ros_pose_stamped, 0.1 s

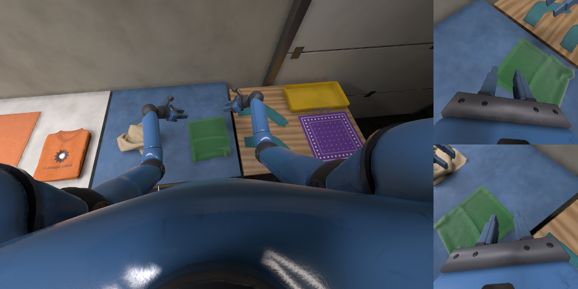R 652 -127 976, 36 61 -71, 87 -50 0, 34. L 631 143 974, 36 -61 -70, -86 -51 0, 35. Base. Head -6 67. Camera 88 -6 1732, 38 -4 -92, -11 -99 0
right_pose: {position: {x: 0.6525, y: -0.1269, z: 0.9762}, orientation: {x: -0.799, y: -0.464, z: -0.332, w: 0.189}}
right_gripper: {position: 0.0345}
left_pose: {position: {x: 0.6308, y: 0.1432, z: 0.9742}, orientation: {x: 0.801, y: -0.458, z: 0.333, w: 0.192}}
left_gripper: {position: 0.0345}
base: {forward: 0.0000, left: 0.0000, turn_left: 0.000}
head: {pan: -0.106, tilt: 1.174}

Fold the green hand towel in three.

right_pose: {position: {x: 0.6527, y: -0.1269, z: 0.9578}, orientation: {x: -0.799, y: -0.464, z: -0.332, w: 0.189}}
left_pose: {position: {x: 0.6310, y: 0.1432, z: 0.9559}, orientation: {x: 0.801, y: -0.459, z: 0.333, w: 0.192}}
base: {forward: 0.0001, left: 0.0000, turn_left: 0.000}
